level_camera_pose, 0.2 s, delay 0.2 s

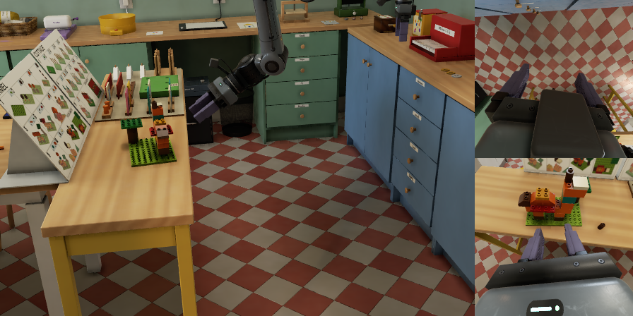R -140 524 1541, -80 56 -19, -33 -16 93, 42. L 617 443 2146, 0 100 0, -13 0 -99, 94. Base. Camera 1389, -2 40 92, 100 4 0
R465631635420556481467484593042 L654611786500600500487500401094 B500500500

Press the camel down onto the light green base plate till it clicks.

R464625632434573485451473582042
